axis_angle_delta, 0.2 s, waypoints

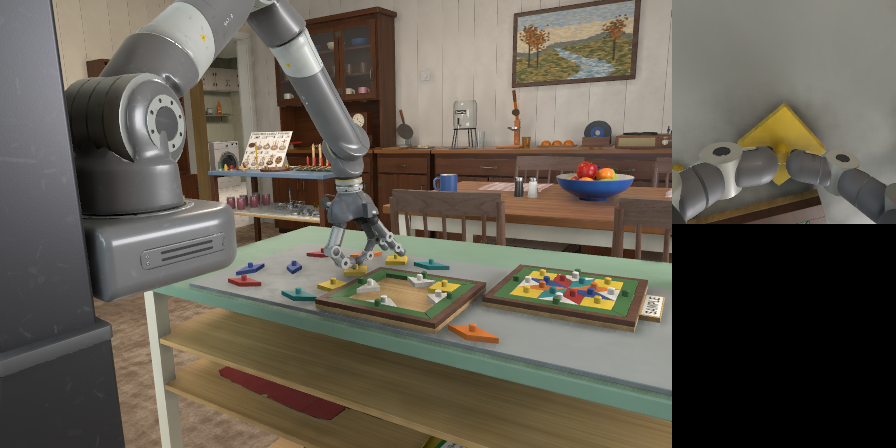R 634 94 31, 6 -1 -100, 98 -21 6, 5, tips 0 -16 158, 30 122 159, 0 12 160, -30 118 163. Base. Camera -268 -619 357, 75 64 -19, 64 -77 -4

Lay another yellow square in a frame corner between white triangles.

position: 0.0 0.0 1.7; gripper: 0.0; thumb: 0.0 0.2 -0.1; index: 0.0 -0.8 0.6; middle: 0.0 -0.5 -0.2; ring: 0.0 -0.2 0.1
base: 0.0 0.0 0.0
